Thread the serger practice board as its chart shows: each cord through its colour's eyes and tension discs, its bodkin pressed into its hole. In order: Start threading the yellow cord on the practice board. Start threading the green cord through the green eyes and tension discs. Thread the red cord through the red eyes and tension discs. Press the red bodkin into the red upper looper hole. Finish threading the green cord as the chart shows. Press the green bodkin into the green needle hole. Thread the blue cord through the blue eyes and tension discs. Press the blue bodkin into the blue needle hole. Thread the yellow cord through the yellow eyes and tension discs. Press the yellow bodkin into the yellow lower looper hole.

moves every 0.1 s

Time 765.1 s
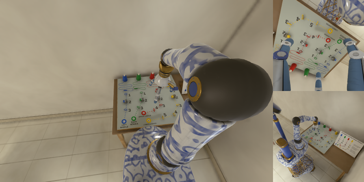C551 R537629346500600499401500489142t500418647i571541647m429541647e533533272 E493551

hold
B500497500
B500489500
B500478500
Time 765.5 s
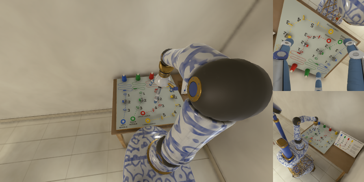C551 R537629346500600499401500489142t500418647i571541647m429541647e533533272 E493551

B500468500
B499460500
B499454500
B499451500
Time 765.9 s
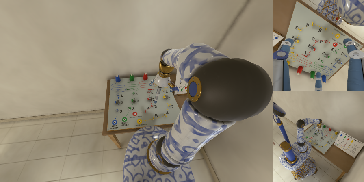C551 R537629346500600499401500489142t500418647i571541647m429541647e531533272 E493551

B500451501
B500453501
B499458500
B499465500
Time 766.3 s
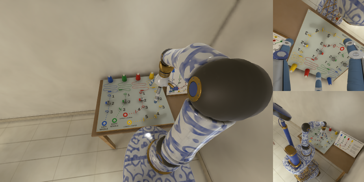C551 R537629346500600499401500489142t500418647i571541647m429541647e531533272 E493551

B500474500
B500485500
hold
hold
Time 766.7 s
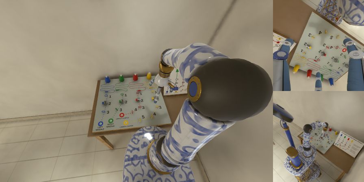C551 R537629346500600499401500489142t500418647i571541647m429541647e533533273 E493551

hold
hold
hold
hold
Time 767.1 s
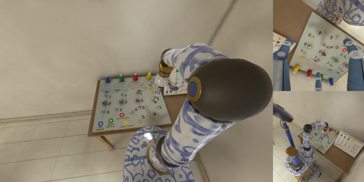C551 R537629346500600499401500489142t500418647i571541647m429541647e533533272 E493551

R500501500
R500506500e500506500
R500513500e500514500
R500519500e500520500
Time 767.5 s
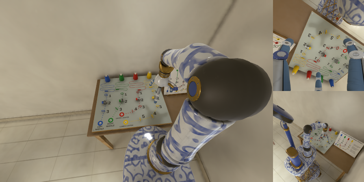C551 R537629346500600499401500489142t500418647i571541647m429541647e533532273 E493551

R500524500e499521501
R500526500e499521502
R500523500e500521501
R500520500e500521499
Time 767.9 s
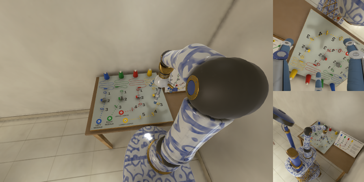C551 R537630346500600499401500489142t500418647i571541647m429541647e533532273 E493551

R500520500e500521500
R500520500e500521500
R500520500e500521500
R500520500e500521500
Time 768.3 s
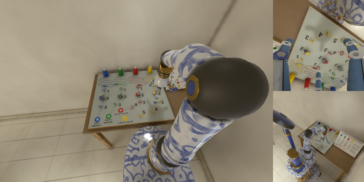C551 R537630346500600499401500489142t500418647i571541647m429541647e533532273 E493551

R501521500e500521500
R500519500e501521499
R500513500e502519497
R500506500e501511497
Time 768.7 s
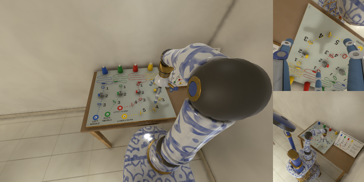C551 R537629346500600499401500489142t500418647i571541647m429541647e533532273 E493551

hold
R500500500
hold
hold
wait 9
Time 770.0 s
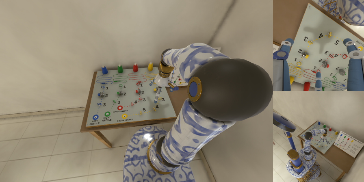C551 R537629346500600499401500489142t500418647i571541647m429541647e533533272 E493551

R500500502t500502500i499499500m501499500
R500500505500500499500t500507500i494497500m506497500
R500500507500500498500t500512500i490494500m510494500
R500500507501499498500t500511500i490495500m510495500
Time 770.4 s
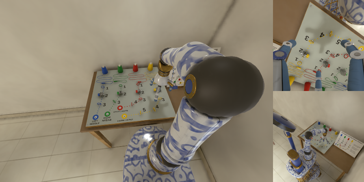C551 R537629348502600499401502489129t500428647i563536647m437536647e532533274 E493551

R501500509501499498500t500509500i491495500m509495500
R501500510501499497500t500506500i491495500m509495500
R501501512501500497500t500505500i491494500m509494500
R501501512501500497500t500505500i491495500m509495500
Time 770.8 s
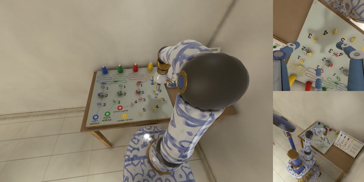C551 R538629353506600501401506488107t500436647i552530647m448530647e530533278 E493551

R501501514501499497500t500506500i491495500m509495500
R501500515501499496500t500507500i491495500m509495500
R501501517501499495500t500508500i490494500m510494500
R501501518501499496500t500508500i490494497m510494497
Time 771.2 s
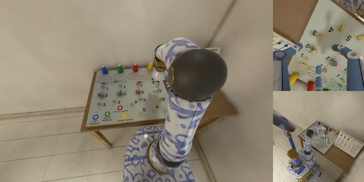C551 R538629360512599502402512487085t500445647i541524647m459524647e527535283 E493551

R502502518501499496500t500508500i490494493m510494493
R502502518502499495500t500508499i490494488m510494488
R501502518502499495500t500509498i490494488m510494488
R501502518501499496500t500511493i490494492m510494492
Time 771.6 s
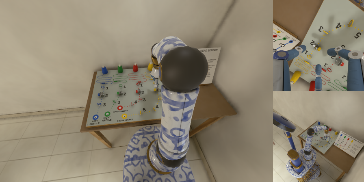C551 R539630368519598503403519486057t500455646i528516634m472516634e524537290 E493551

R502502518501499496500t500512490i490494497m510494497
R502503518502499495500t500512488i491495499m509495499
R501503518502499495500t500511492i495497500m505497500
R501503518501499495500t500508496i495497500m505497500
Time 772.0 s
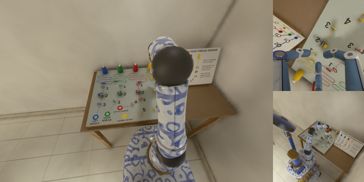C551 R540631376525597505405526485033t500470633i519511633m481511633e520540297 E493551

R501503518501499495500t500507499
R501504518501499496500t500505500
R501504517501499496500t500505500
R502504518502499495500
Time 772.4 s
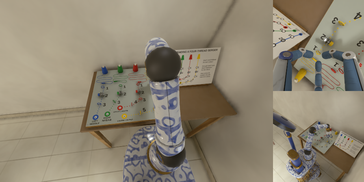C551 R541633384532595506407532484025t500477633i516509633m484509633e517544303 E493551

R501505518502499495500t500503499i497498498m503498498e489510513
R501506517501499496500t500502500i500500499m500500499e489511513
R501506517501499496500t500502499i498499499m502499499
R502506517501499495500t500502500i502501501m498501501
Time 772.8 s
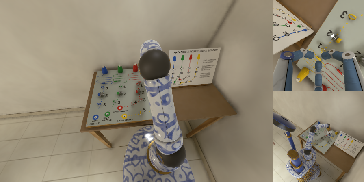C551 R542635392538592508409539483021t500480632i515509632m485508632e513549310 E493551

R502507517501499495500
R502507517501499496500
R502508516502499496500
R501509516502499496500
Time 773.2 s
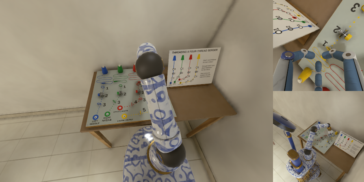C551 R543639399544589510413545482022t500481632i517509633m483509633e510555316 E493551

R500510516501499496500
R501511515501499496500
R501511513501499497500
R501511511501499497500
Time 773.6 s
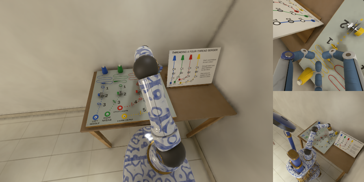C551 R544643406548587511415550481022t500481632i517509633m483509633e508561322 E493551

R501512509501499497500
R501512508
R501512506500500499500
R500511504500500499500
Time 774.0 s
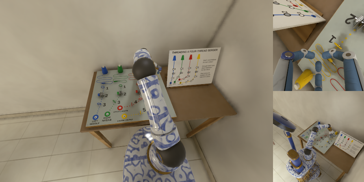C551 R544648409551585511417552481022t500481632i517509633m483509633e507566325 E493551

R500510503
R500508502
R500508501
R500507500
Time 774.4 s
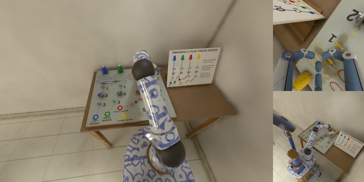C551 R544652410551585511417552481022t500481632i517509633m483509633e507569327 E493551

R500504500
hold
hold
R500494499501502499500
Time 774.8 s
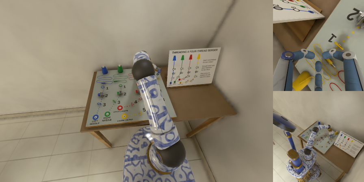C551 R544653409551585511417553482022t500481632i517509633m483509633e506569327 E493551

R500489498500505499500
R500491499
R501497500
hold
hold
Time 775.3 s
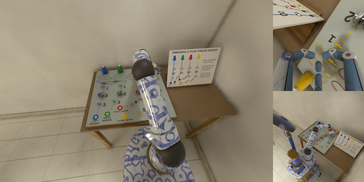C551 R544650409552585509417553485022t500481632i517509633m483509633e506569327 E493551

hold
hold
hold
R501500500
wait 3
R498504501500503500500
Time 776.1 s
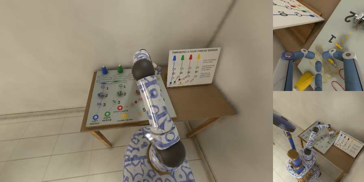C551 R544650409552585509417553485022t500481632i517509633m483509633e506569327 E493551

R496510502500506500500
R494514503500506500500
R494516503500504500500
R495517502
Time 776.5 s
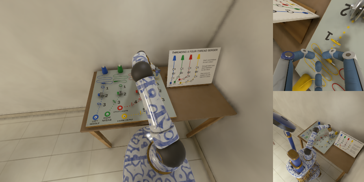C551 R542655410553585505416553491022t500481632i517509633m483509633e505575331 E493551

R496516501501501501500
R497514501
R498511501500500500500
R499508500
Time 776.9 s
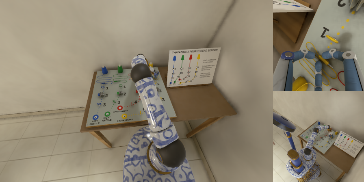C551 R541662411553585505416553492022t500481632i517509633m483509633e505578332 E493551

R500506500
R500503500
Rm500501500
hold
Ri500502501m500502501
hold
Ri500503501m500503501
hold
R501501500
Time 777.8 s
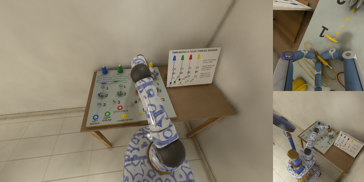C551 R541663411553585505415553492022t500481632i517509632m484509632e505579333 E493551

Rt500503500i497501501m502501501
R500500500t500505500i496499500m504499500
Rm504498500
Rt500504500i496498500m505498500
Rt500500499i498499499m502499499
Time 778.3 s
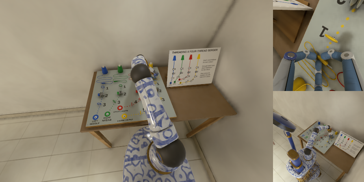C551 R540663411553585505415553492013t500486632i513507632m487507632e505579333 E493551

Rt500501499i498499499m502499499
Ri498499499m502499499
hold
Rt500501500
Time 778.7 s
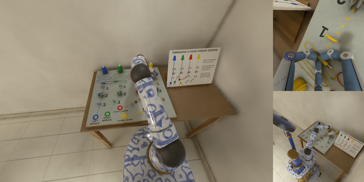C551 R541663411553585505416553492011t500487631i512507632m488506632e504579333 E493551

hold
Ri498499499
hold
hold
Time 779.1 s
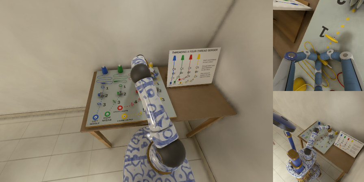C551 R541663411553585505416553492010t500487631i512506632m488506632e504579333 E493551

hold
Rt500501500
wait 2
R500493502i498499499
R500484505
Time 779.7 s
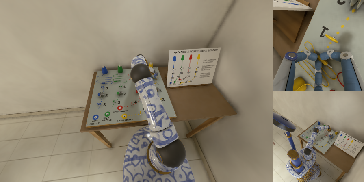C551 R541662411553585505416553492010t500488631i512506632m488506632e505578333 E493551

R499477508502502501500e501499500
R498475510503505501500e502501501
R497479509506509502500
R499486507508513503500
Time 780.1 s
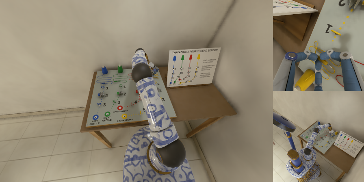C551 R540652415552585505414552501009t500488631i512506632m488506632e506578333 E493551

R499491505509515504500
R499493504509515504500
R499494504510515504500
R499494504509516504500
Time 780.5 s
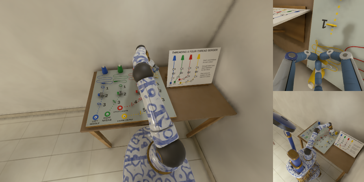C551 R539649417548587506415545528009t500488631i512506632m488506632e507578333 E493551

R499495503509516504500
R499496502509515504500
R499497502508515505500
R500497503508516505500
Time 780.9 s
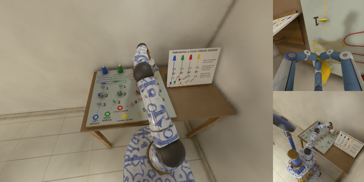C551 R538647418544590507422534553009t500488631i512506632m488506632e508578334 E493551

R500497503508516504500
R499497502508515504500
R500498502508515504500
R500498502507516505500
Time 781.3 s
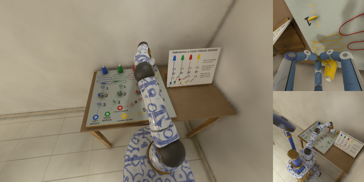C551 R538646419540591508436522574009t500488631i512506632m488506632e509578334 E493551

R500497502507516505500
R500498502507516504500
R499498501507516504500
R499499501507516505500
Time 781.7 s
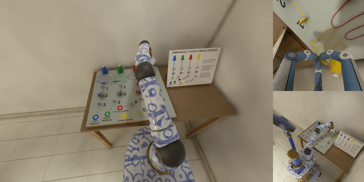C551 R538645420537593509455509589009t500488631i512505632m488506632e509578334 E493551

R499498501507516505500
R500498502507516504500
R500499502506516504500
R499499501506516505500e499502501
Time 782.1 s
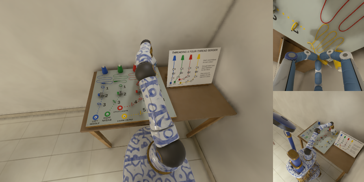C551 R538645421533594510479497598009t500488631i512505632m488506632e510578334 E493551

R499499501506517505500
R499499501506517505500
R500499501506516505500
R500499501505516505500
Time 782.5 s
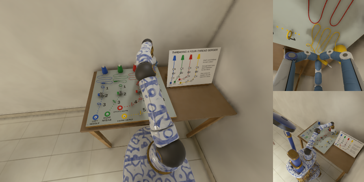C551 R537644421528595511505487599009t500488631i512505632m488506632e510578334 E493551

R500500501505517505500
R500500501505517505500
R499499500505516505500
R500499500505516505500
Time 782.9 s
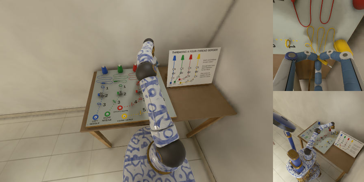C551 R537644422524596511531481593009t500488631i512505632m488506632e511578334 E493551

R500500501505517505500
R500500501504516504500
R499500501502509503500
R500500500501503501500
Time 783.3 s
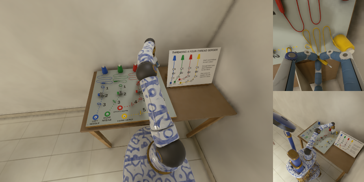C551 R537644422521597512551479583009t500488631i512505632m488506632e511578334 E493551

hold
hold
hold
R499499500502507502500
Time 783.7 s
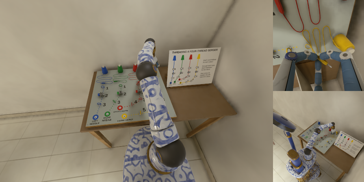C551 R537644422521597513552478582009t500488631i512505632m488506632e511577334 E493551

R499500500503514505500
R499500500503517506500
R500500501504517505500
R500500501504517505500
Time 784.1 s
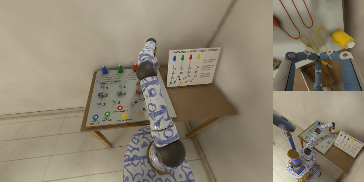C551 R536644422517598514573479565009t500488631i512505632m488506632e511577334 E493551

R500500500503517505500
R500501500503517505500
R500501500503517505500e497501500
R500501500503517506500
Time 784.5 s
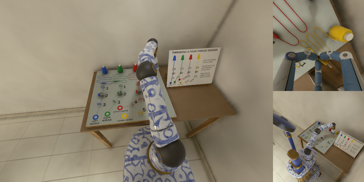C551 R536645422513598514589482542009t500488631i512505632m488506632e511577334 E493551

R499501500503517506500
R500500500502517505500
R500501499502517505500
R500502499502517506500
